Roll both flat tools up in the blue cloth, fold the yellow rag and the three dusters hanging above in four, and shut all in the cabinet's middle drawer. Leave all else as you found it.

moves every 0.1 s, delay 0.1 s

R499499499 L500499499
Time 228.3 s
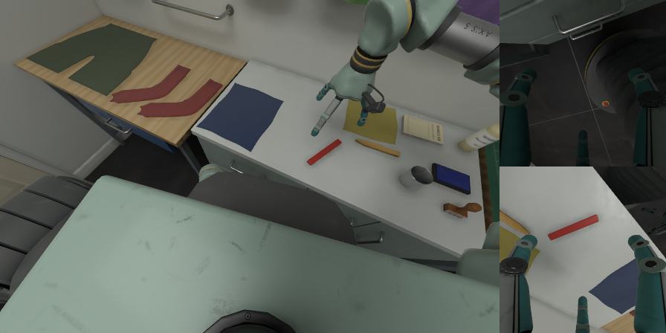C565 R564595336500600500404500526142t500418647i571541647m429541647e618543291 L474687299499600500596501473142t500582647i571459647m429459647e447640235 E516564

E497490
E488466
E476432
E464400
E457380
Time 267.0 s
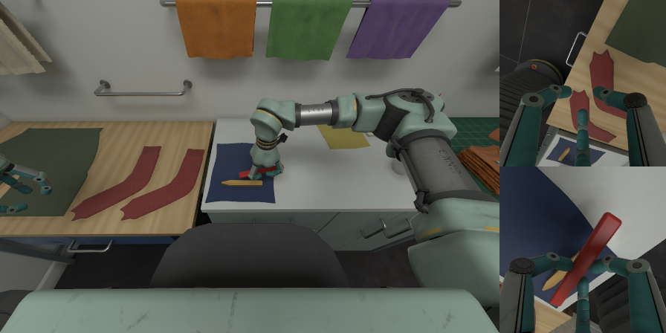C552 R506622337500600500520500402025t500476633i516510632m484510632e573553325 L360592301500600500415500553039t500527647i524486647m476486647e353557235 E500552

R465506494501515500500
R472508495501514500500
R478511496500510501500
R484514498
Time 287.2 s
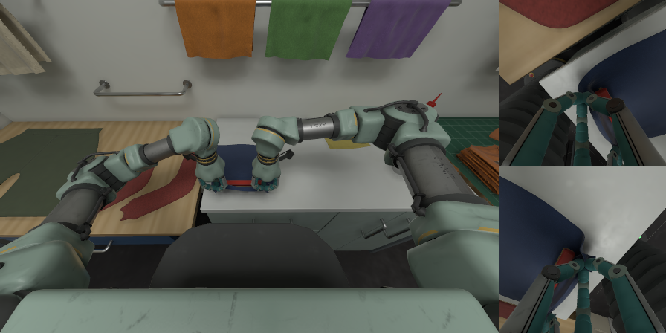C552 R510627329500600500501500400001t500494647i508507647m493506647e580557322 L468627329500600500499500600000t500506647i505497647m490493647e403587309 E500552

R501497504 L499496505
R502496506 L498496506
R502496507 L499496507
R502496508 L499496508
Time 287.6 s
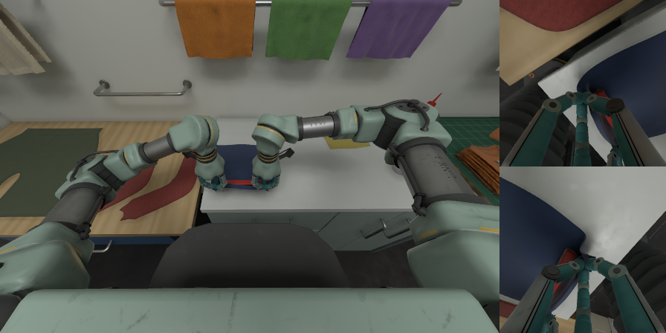C552 R511626330500600500501500400001t500494647i508507647m493506647e580557322 L467626330500600500499500600000t500506647i505497647m490493647e403586309 E500552

R502497508 L499497508e504504500
R502498509 L498498509
R502499509 L499499508
R502499508 L499499508
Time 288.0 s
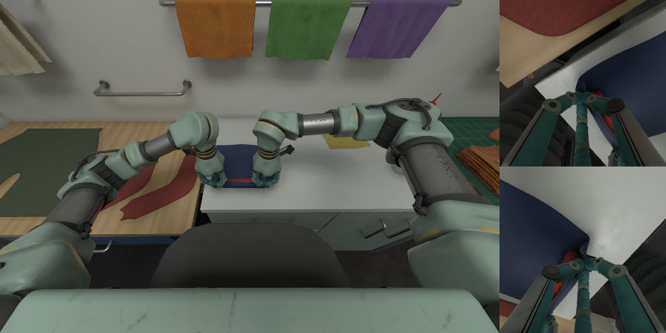C552 R511626333500600500501500400001t500494647i508507647m493506647e580556322 L467626333500600500499500600000t500506647i505497647m490493647e404586310 E500552

R502500508 L499500508
R502500508 L499500508e502500501
R501501508 L499501508e501500501
R501502508 L499501508e501498502
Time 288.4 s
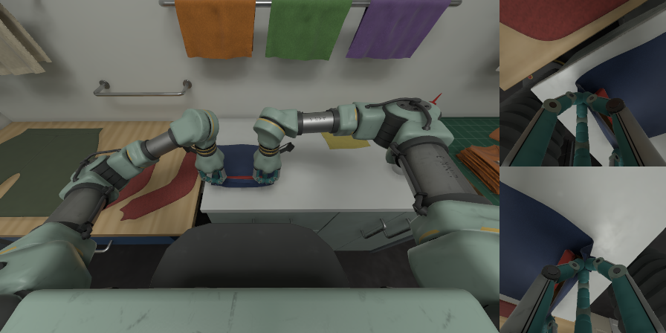C552 R512626337500600500501500400001t500494647i508507647m493506647e580556322 L467626337500600500499500600000t500506647i505497647m490493647e405587310 E500552

R501503508 L499502508e502500501
R501503507 L499502508e502502500
R501502506 L500502506
R501502504 L500501504
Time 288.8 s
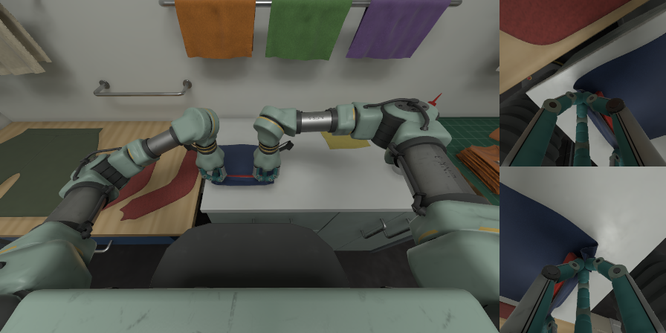C552 R512627339500600500501500400001t500494647i508507647m493506647e579556322 L466627339500600500500500600000t500506647i505497647m490493647e405586310 E500552

L500500502
hold
R501499499
hold
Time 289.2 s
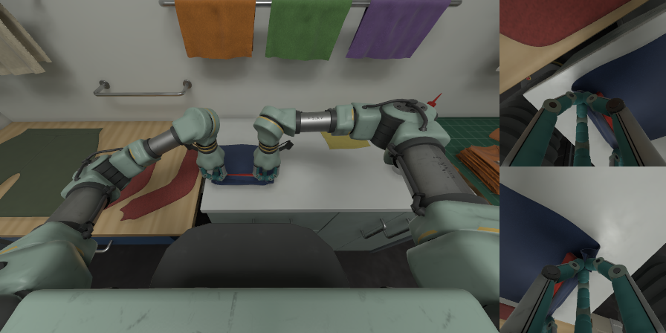C552 R512628340500600500501500400001t500494647i508507647m493506647e579557322 L466628340500600500499500600000t500506647i505497647m490493647e405587310 E500552

hold
hold
hold
hold
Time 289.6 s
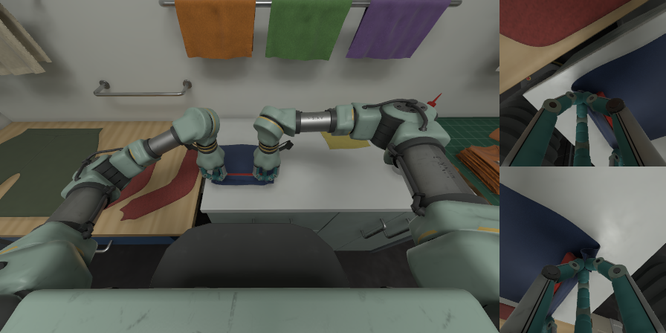C552 R512628340500600500501500400001t500494647i508507647m493506647e579557322 L466628340500600500499500600000t500506647i505497647m490493647e405587310 E500552

hold
hold
hold
hold
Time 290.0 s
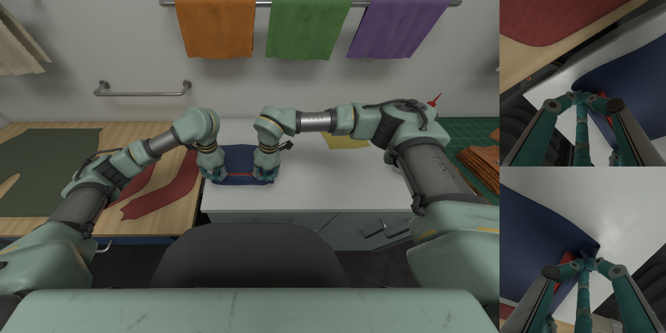C552 R512628340500600500501500400001t500494647i508507647m493506647e579557322 L466628340500600500499500600000t500506647i505497647m490493647e405587310 E500552

hold
hold
hold
hold
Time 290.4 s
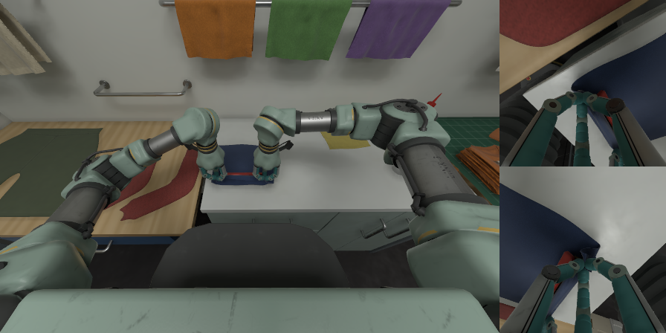C552 R512628340500600500501500400001t500494647i508507647m493506647e579557322 L466628340500600500499500600000t500506647i505497647m490493647e405587310 E500552

hold
hold
hold
hold
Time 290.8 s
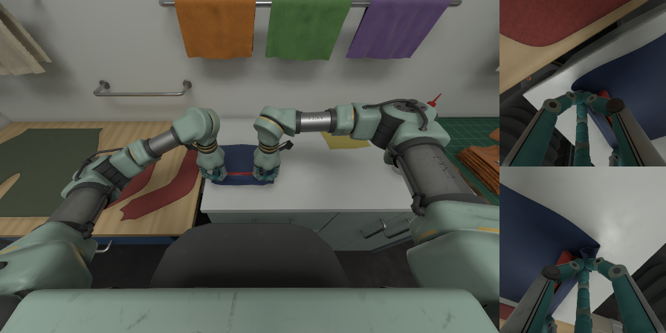C552 R512628340500600500501500400001t500494647i508507647m493506647e579557322 L466628340500600500499500600000t500506647i505497647m490493647e405587310 E500552

hold
hold
hold
hold
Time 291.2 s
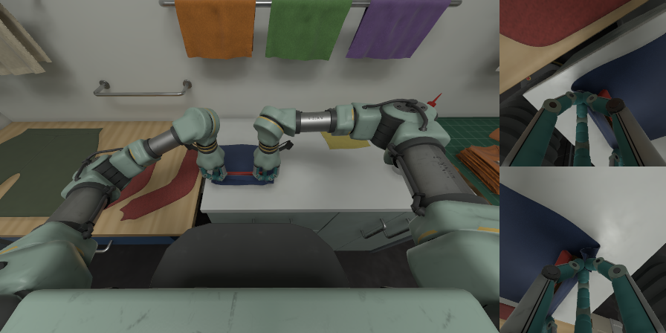C552 R512628340500600500501500400001t500494647i508507647m493506647e579557322 L466628340500600500499500600000t500506647i505497647m490493647e405587310 E500552

hold
hold
hold
hold
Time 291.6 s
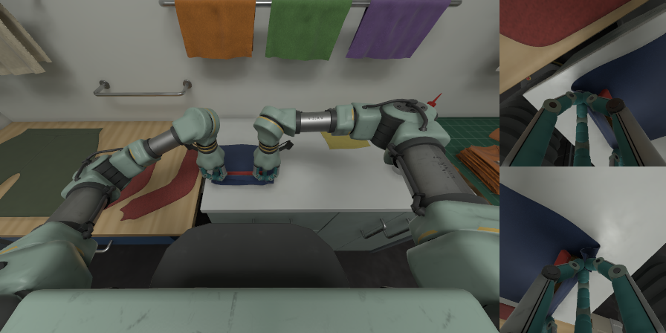C552 R512628340500600500501500400001t500494647i508507647m493506647e579557322 L466628340500600500499500600000t500506647i505497647m490493647e405587310 E500552

hold
hold
hold
R501499500 L500499500
R501499502 L500499502
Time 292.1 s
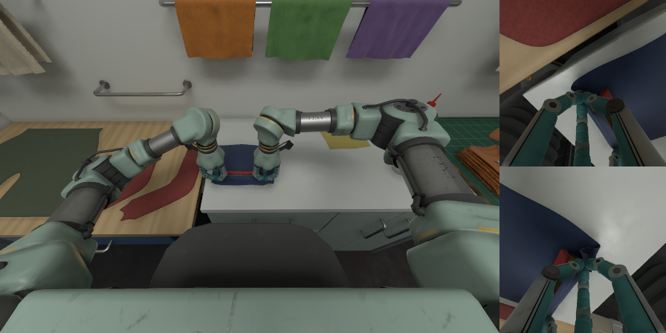C552 R512628340500600500501500400001t500494647i508507647m493506647e579557322 L466628340500600500499500600000t500506647i505497647m490493647e405587310 E500552

R501499504 L500499504
R501499505 L499500505
R501499506 L499500506
R501500507 L499500507
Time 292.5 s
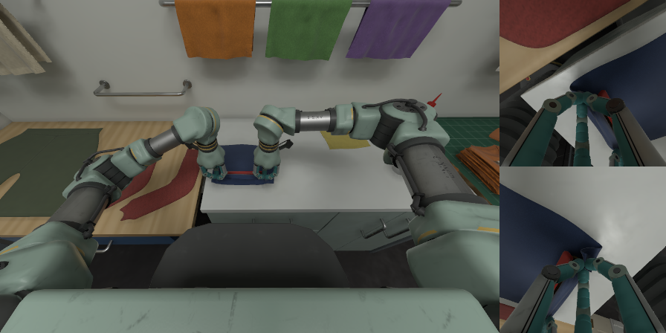C552 R512628342500600500501500400001t500494647i508507647m493506647e579557322 L466628342500600500499500600000t500506647i505497647m490493647e406587310 E500552

R501500507 L500499507
R501500507 L500499507
R500500506 L499499507
R500499506 L499499507501500500500
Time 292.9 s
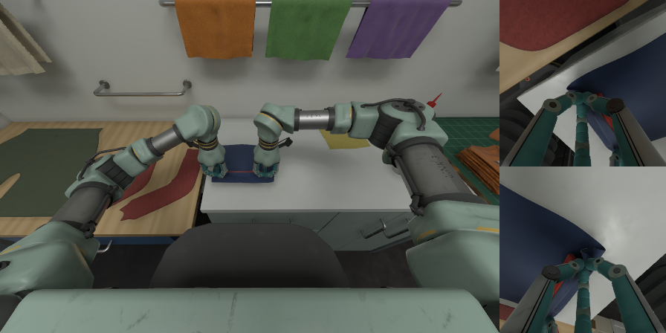C552 R512628345500600500501500400001t500494647i508507647m493506647e578557323 L466628344500600499500501600000t500506647i505497647m490493647e407587311 E500552

R500499506 L499499507
R501499507 L500499507
R501500506 L500499506
R501500504 L500499504
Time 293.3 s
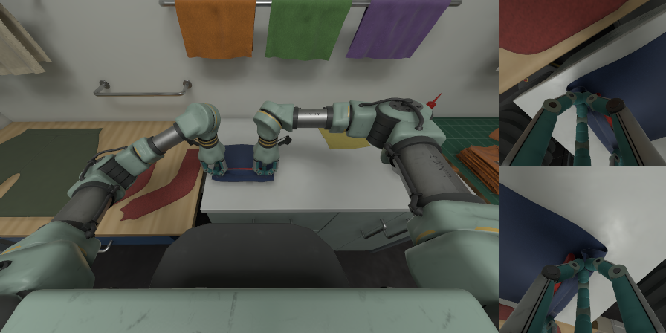C552 R512628347500600500501500400001t500494647i508507647m493506647e577557323 L466628347500600500500500600000t500506647i505497647m490493647e408588311 E500552

hold
R501499500
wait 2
Rt500515491i482487487m517488488 Lt500485491i483510487m520513486
Rt500502496i493494494m506495494 Lt500497496i495503494m508506493
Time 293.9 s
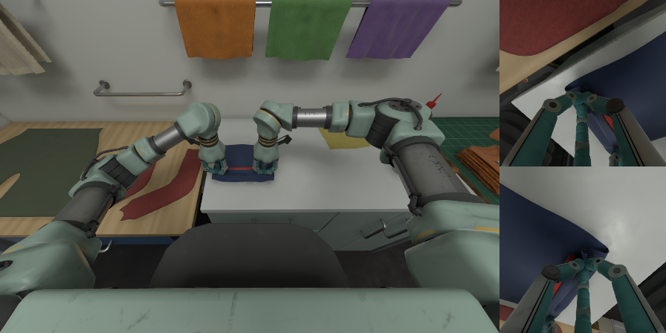C552 R512629348500600500501500400001t500494647i508507647m493506647e577557323 L466628348500600500500500600000t500507647i505497647m490493647e409588311 E500552

Rt500488499i507501499m493503499 Lt500511499i510494499m495498498
Rt500484500i512505500m488506501 Lt500513500i515491501m490495500
Rt500484501i513507501m487508502 L500499499t500515501i516490502m489494501
Ri508504501m492505501 Lt500508500i509495501m493496501
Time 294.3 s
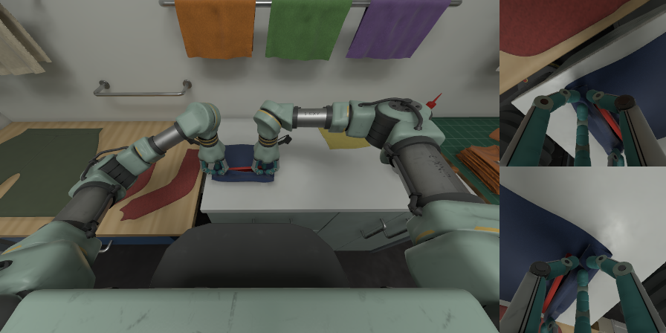C552 R512629348500600500501500400025t500479647i518510646m483510647e577557323 L466628348500600500499500600024t500520647i517490646m483489646e409588311 E500552

Rt500497500i503501500m497502500 Lt500503500i503498500m497499500
hold
Rt500501500i499500500
hold
Rt500501500
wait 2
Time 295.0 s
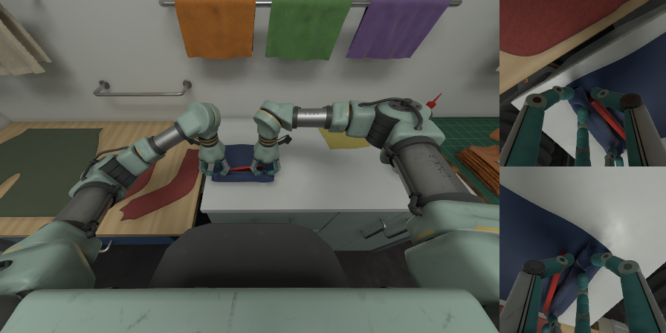C552 R512629348500600500501500400030t500477647i520511647m480512647e577557323 L466628348500600500499500600030t500523647i520488646m480488646e409588311 E500552

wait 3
R500496499 L500496499
R500492499 L500492499
R501487500 L500487500
R501484500 L500484500
R501482501 L500482500
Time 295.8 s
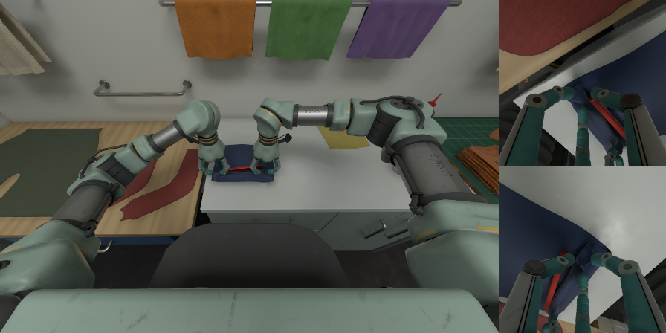C552 R512626348500600500501500400030t500477647i520511647m480512647e577555323 L466626348500600500499500600030t500523647i520488646m480488646e408585312 E500552

R501482501 L499482501
R501483502501500500500 L499483502501500499500
R501484503502500500500 L499484503502500500500
R502485505503500500500 L500485505503500500500
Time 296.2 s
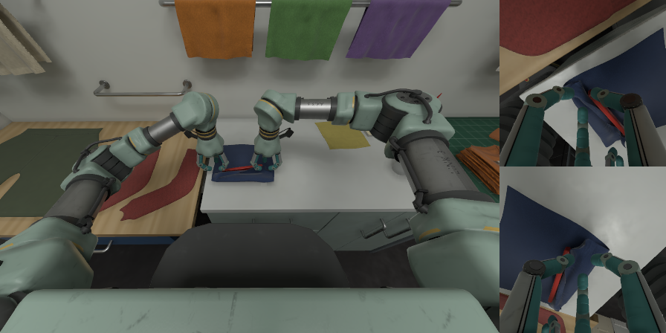C552 R512621349500600501501501400030t500477647i520511647m480512647e577551323 L466621349500600501499499600030t500523647i520488646m480488646e407581314 E500552

R502486507504500500500 L500485507503500500500
R502486510504500500500 L499486509503500500500
R502487512504500500500 L499487512504500500500e505499503
R502488514504500500500 L499488514504500500500
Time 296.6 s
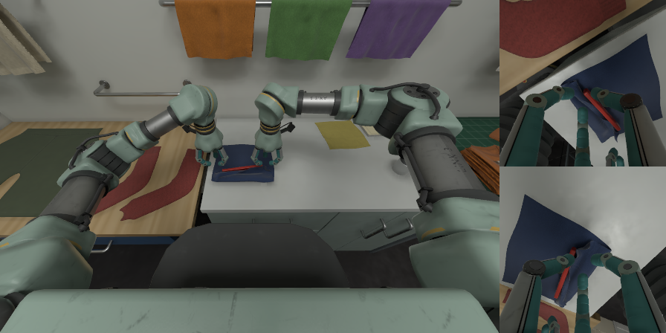C552 R513616352500600505501505400030t500477647i520511647m480512647e578548323 L465616352500600505499495600030t500523647i520488646m480488646e407578315 E500552

R502489516504500500500 L499489515504500500500
R502490517504500500500 L499490516504500500500
R503491517 L499491516
R503493514503500500500 L499493514503500500500
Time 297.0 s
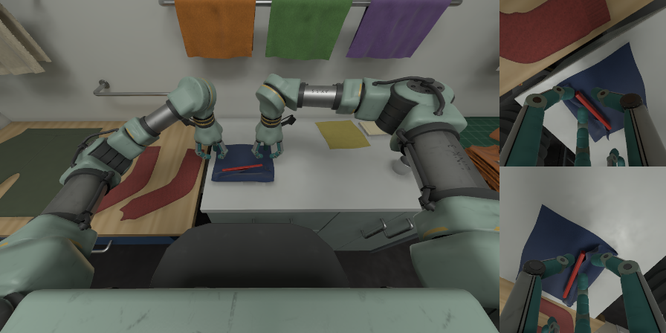C552 R513614357500600508501508400030t500477647i520511647m480512647e577546323 L465613357500600508500492600030t500523647i520488646m480488646e409577315 E500552

R502495510 L499494510
R501497506 L499496505
hold
L500498500
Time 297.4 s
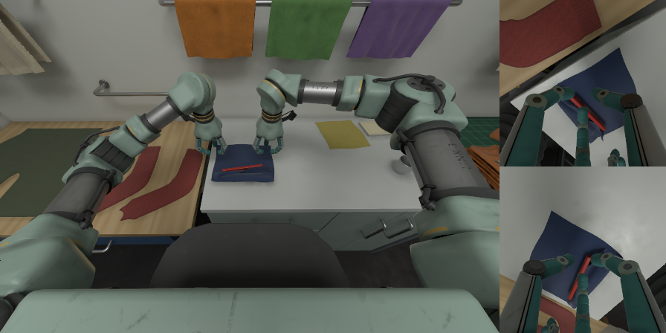C553 R515612355500599510500510401030t500477647i520511647m480512647e577545317 L466611355500600510500490600030t500523647i520488646m480488646e411576311 E500552

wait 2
R501500497 L500499497t500502500i501499500m499499500
R501500495499500500500 L500500494
R502502492 L499502489499500500500m499499500
R503503489498500500500 L498503484498500500500i501500500
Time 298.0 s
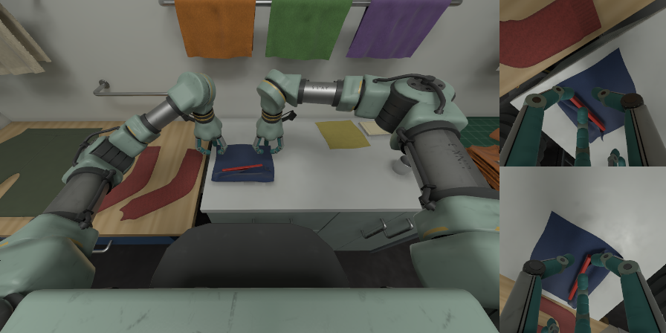C552 R514613361500599510501510401030t500477647i520511647m480512647e577545323 L465612360500599510500490599032t500524647i521488646m479488646e410577316 E500552

R503505487498500500500 L497504482
R504506486497500500500 L497505480497500500500
R504507487497500500500 L497506481497500500500
R503507488497500500500 L498508482497500500500
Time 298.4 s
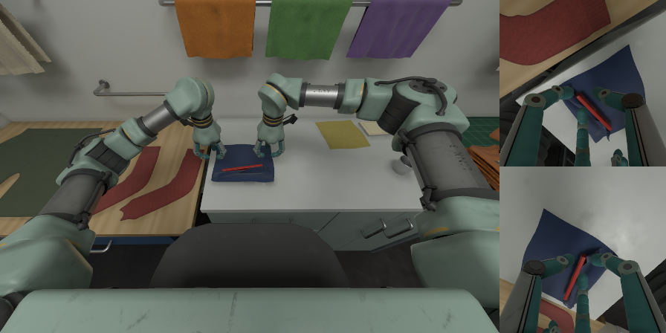C552 R515615357500600508501508400030t500477647i520511647m480512647e579547322 L464614354500600508500492600034t500525647i522488646m479487646e406577314 E500552

R503508489497500500500 L498508483497500500500e497509495
R503508490497500500500 L498509485497500500500
R503509491497500500500 L499509487497500500500
R502509492497500500500 L499510489497499500500
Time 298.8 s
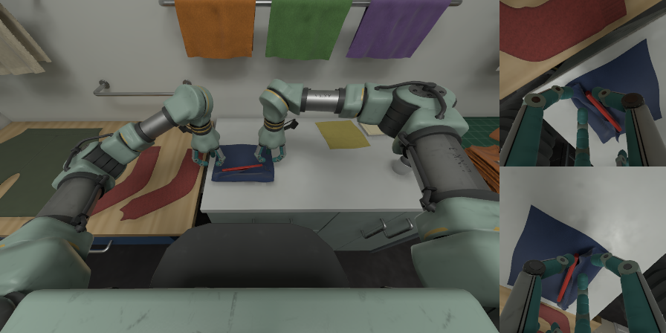C552 R516617354500600504501504400030t500477647i520511647m480512647e580548322 L463617350500600505500495600034t500525647i522488646m479487646e405579313 E500552

R502509494497500500500 L499510491497500500500
R501509495497500500500 L499510493497500500500
R501510497 L499511495
R501511497 L500512496
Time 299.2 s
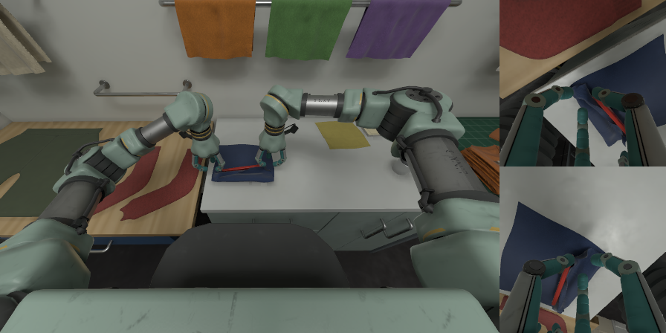C552 R516621352500600501501501400030t500477647i520511647m480512647e580551322 L463621347500600501499499600034t500525647i522488646m479487646e404582312 E500552

R501511498 L500513497
R501511498 L501513498
R501511498 L501514499
R501512498 L501515499
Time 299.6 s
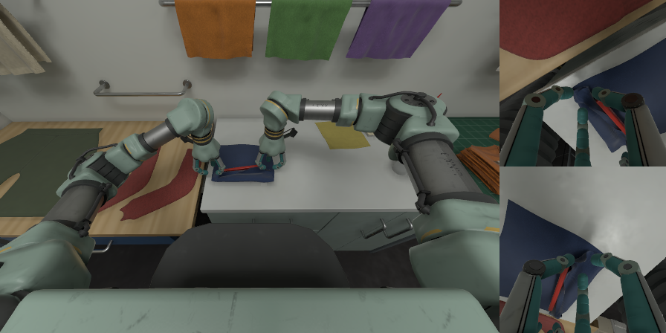C552 R517625351500600500501500400030t500477647i520511647m480512647e580553322 L463625346500600500499500600034t500525647i522488646m479487646e404585310 E500552

R501512498 L501514499
R500511498 L501513498
R500508499 L501510499
R500505499 L501507499
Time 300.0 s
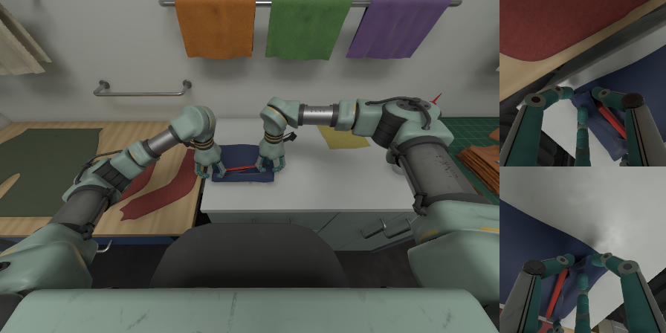C552 R517629351500600500501500400030t500477647i520511647m480512647e580557322 L463631346500600500499500600034t500525647i522488646m479487646e405590308 E500552

hold
L500501499
hold
hold
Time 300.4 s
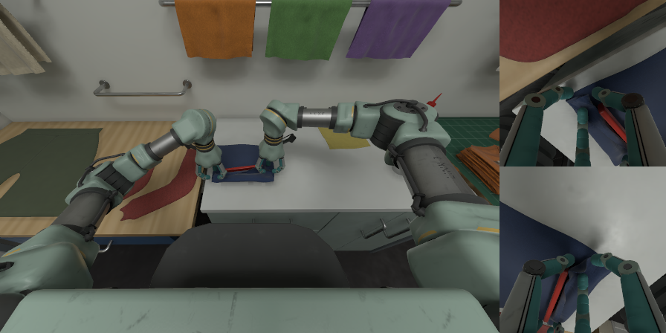C552 R517630351500600500501500400030t500477647i520511647m480512647e580557322 L463632346500600500499500600033t500525647i522488646m479487646e406591308 E500552

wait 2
L501498498
L501497497
L502496496
L502497495
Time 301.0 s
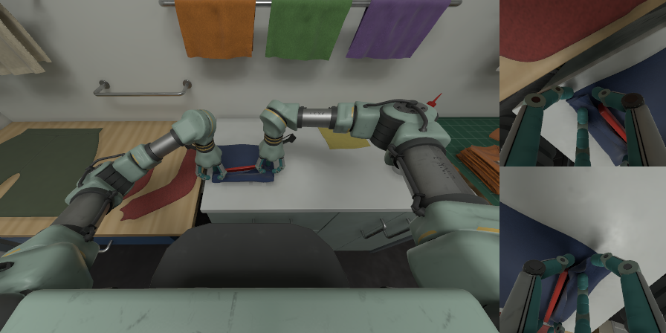C552 R517630351500600500501500400030t500477647i520511647m480512647e580557322 L463632346500600500499500600033t500525647i522488646m479487646e406591308 E500552

L502498494e503503500
L502499494e503504500
L502500496e504505500
L502501497
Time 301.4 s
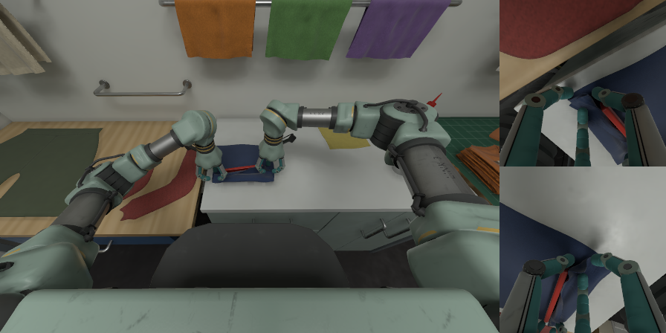C552 R517630351500600500501500400030t500477647i520511647m480512647e580557322 L464632344500600500499500600033t500525647i522488646m479487646e405591308 E500552

L501502498
L501502499
hold
L500500499
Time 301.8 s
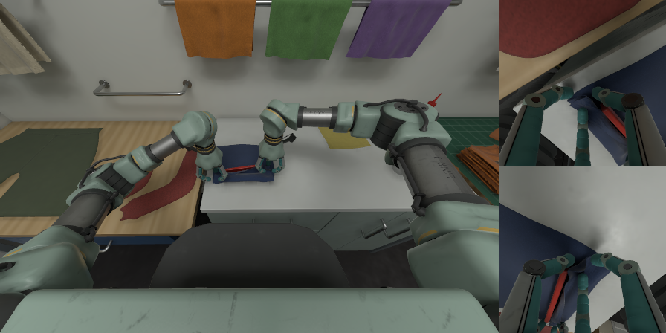C552 R517630351500600500501500400030t500477647i520511647m480512647e580557322 L464633344500600500499500600033t500525647i522488646m479488646e406592308 E500552

Lm499500501
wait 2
Rt500504500i496498500m504498500 Lt500496500i497502500m503502500
Rt500505500 Lt500495500i496502500m505503500
Rt500505500i496497500m504497500 Lt500495500i496502500
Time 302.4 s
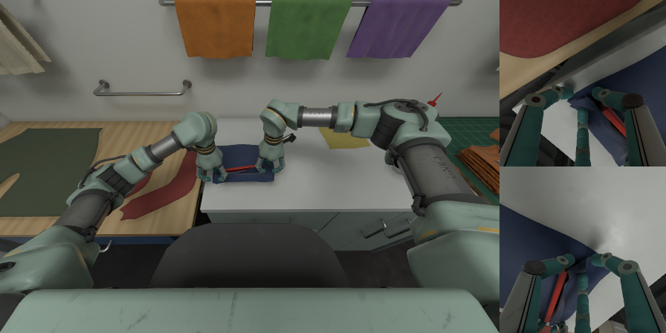C552 R517630351500600500501500400026t500479647i518511647m481511647e580557322 L464633344500600500499500600030t500523647i520488646m480489647e406592308 E500552

Rt500505500i495497500m505497500 Lt500495500i496502500m505502500
Rt500505500 Lt500495500i496502500m505503500
Rt500505500i495497500m505497500 Lt500495500i496502500m505503500
Rt500505500i495497500m505497500 Lt500495500i496502500m505503500
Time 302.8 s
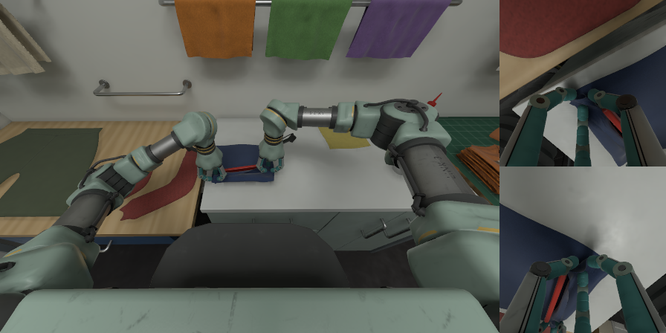C552 R517630351500600500501500400016t500485647i514508647m486508647e580557322 L464633344500600500499500600020t500517647i516491647m485491647e406592308 E500552

Rt500505500i495497500m505497500 Lt500495500i496503500m505503500
Rt500505500i495497500m505497500 Lt500495500i496503500m506503499
Rt500505500i495497500m505497500 Lt500494500i495503500m506503499
Rt500505500i494497500m506497500 Lt500494499i495502499m506504499
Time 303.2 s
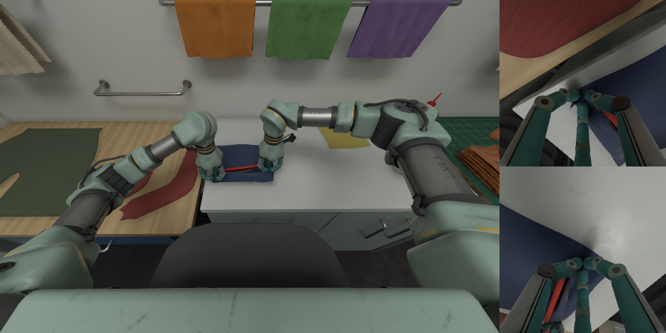C552 R517630351500600500501500400003t500491647i508504647m491505648e580557322 L464633344500600500499500600009t500512647i512494647m490494647e406592308 E500552

Rt500506500i493497499m507496499 Li494503499m502502499
Rt500508499i492496498m504498498 Lt500498499i493503499
Rt500507497i491496496m509495496
Rt500511494i486492492m514491492 Li492503499
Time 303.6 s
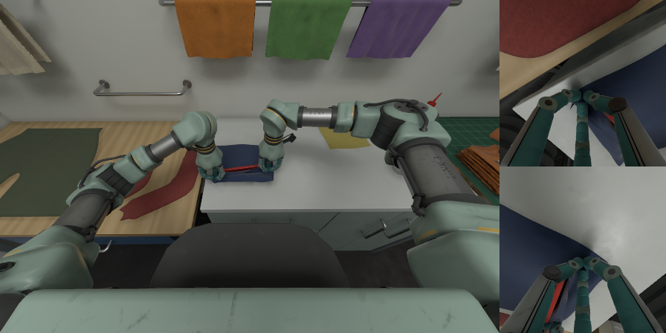C552 R517630351500600500501500400001t500493649i507504650m491506650e579557322 L464632344500600500499500600006t500510648i510495648m490494648e406592308 E500552

Rt500513493i483490490m518489490 Lt500495498i494502497m506503497
Lt500492496i490505494m510506495
Lt500489495i487506492m514508493
Ri484491490
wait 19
R500498498t500517490i479488485m523487485 L500499499t500487493i484508489m519510489
R501497498t500521487i474485480m528484480 L500497499t500483490i479511485m523513484
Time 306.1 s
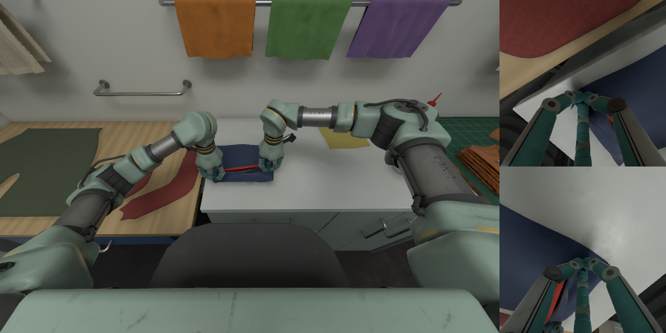C552 R517630351500600500501500400000t500494649i506503650m491505650e579557322 L464632344500600500499500600002t500508647i507497647m490495648e406592308 E500552

R501494497 L500495498i479511485m524513484
R501493496 L500493498t500483490
R501492496 L500492498
R501492496 L500491499
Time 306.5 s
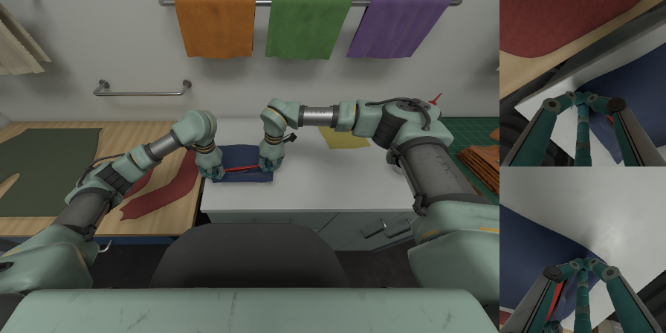C552 R517628350500600500501500400000t500494648i506503649m491505650e580556322 L464631344500600500499500600000t500507647i505498646m489495648e405590308 E500552

R501491496 L500491499
R501491496 L499491499
R500491496 L499491498
R500492496 L499491498
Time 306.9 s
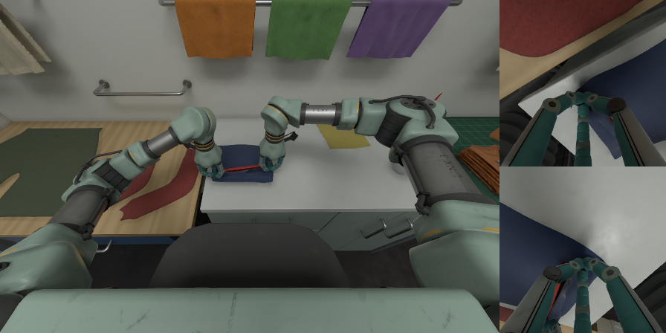C552 R517626349500600500501500400000t500494648i506503649m491505650e581554322 L463629344500600500499500600000t500507647i505498646m490495648e405588309 E500552

R500493496 L500492499
R501494497 L500493499
L500495499
hold
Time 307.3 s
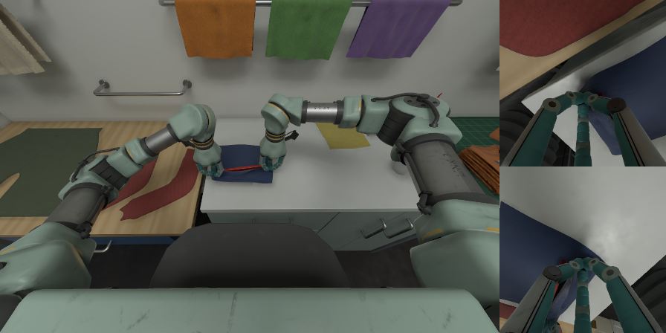C552 R517624349500600500501500400000t500494648i506503649m491505650e581553322 L463627344500600500499500600000t500507647i505498646m490495648e404586310 E500552

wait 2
L500500499i481510486
L500502499t500491493i489506491m516508489
L500503499t500506498i504497498m501500496
L500504500t500514500i514491501m491494499
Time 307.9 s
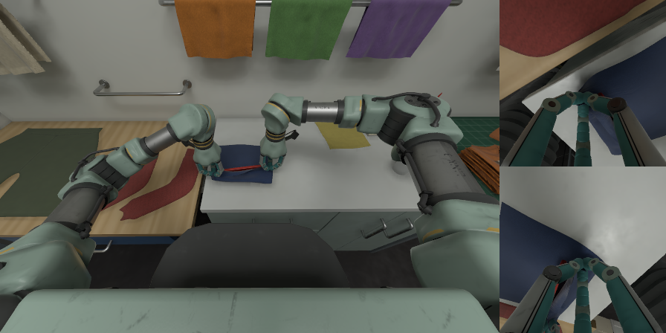C552 R517624349500600500501500400000t500494648i506503649m491505650e581553322 L463627344500600500499500600001t500508646i505498645m489495647e404586310 E500552

L500504500t500517501i516489502m489492500
L501504500
L501502499t500505501i506496501m495497501
Li502499500m499499500
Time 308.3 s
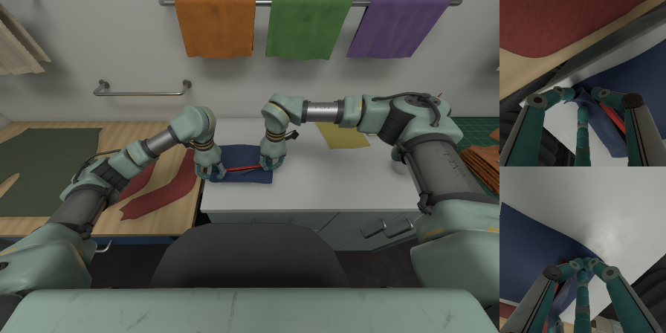C552 R517624349500600500501500400000t500494648i506503649m491505650e581553322 L463629344500600500499500600032t500525646i520488646m479488646e404588309 E500552

Lt500499500
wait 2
L500496499
L500493499
L500490499
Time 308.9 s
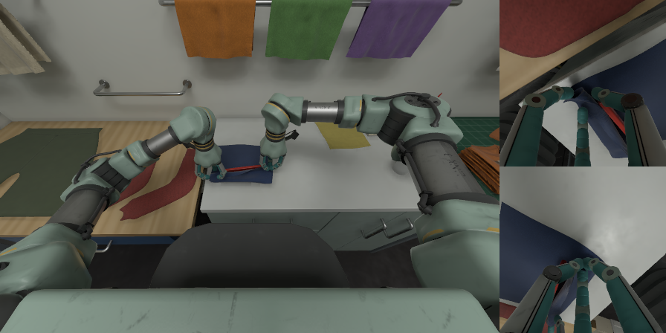C552 R517624349500600500501500400000t500494648i506503649m491505650e581553322 L463628344500600500499500600032t500524647i521488646m479488646e404588309 E500552

L501488499
L501487499
L501487499
L501486499
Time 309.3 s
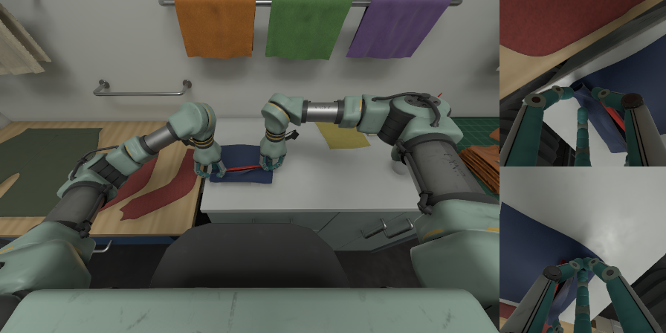C552 R517624349500600500501500400000t500494648i506503649m491505650e581553322 L464625344500600501499499600032t500524647i521488646m479488646e404585311 E500552

L501487499
L501488499
L501490499
hold
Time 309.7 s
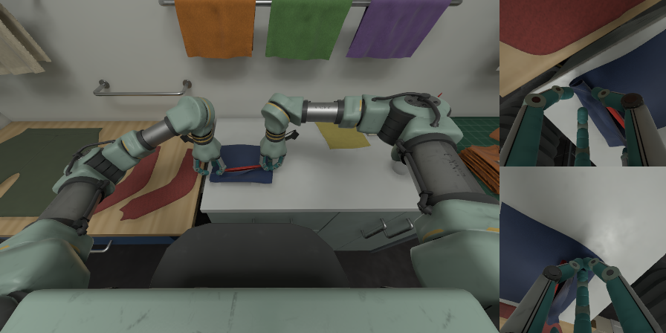C552 R517624349500600500501500400000t500494648i506503649m491505650e581553322 L464622344500600500499500600032t500524647i521488646m479488646e404582312 E500552

hold
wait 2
R501497497
R501495496
R502491494
